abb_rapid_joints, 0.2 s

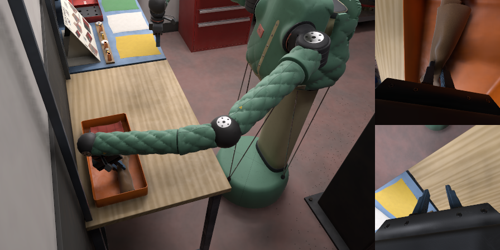R joints 87 67 -87 128 -91 91 -103, 599 -307 1062, 0 0 -100, 26 96 0, 40. L joints 77 30 -88 52 95 -105 -67, 925 327 889, -47 0 -88, 88 0 -47, 15. Torso joints 732. Base. Camera 967 1176 2011, -25 -65 -72, -95 31 5
T_ROB_R: MoveAbsJ [86.9,67.0,-87.0,128.5,-91.4,90.7,-103.3], vmax, fine, tool0;
T_ROB_R: g_MoveTo 40.2;
T_ROB_L: MoveAbsJ [77.4,30.2,-88.3,52.3,94.9,-105.0,-67.2], vmax, fine, tool0;
T_ROB_L: g_MoveTo 15.5;
Set_torso [731.9];
Set_base [0.0,0.0,0.0];

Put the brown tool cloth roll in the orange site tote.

T_ROB_L: MoveAbsJ [77.3,30.1,-88.3,52.2,94.9,-105.1,-67.3], vmax, fine, tool0;
T_ROB_L: g_MoveTo 44.5;
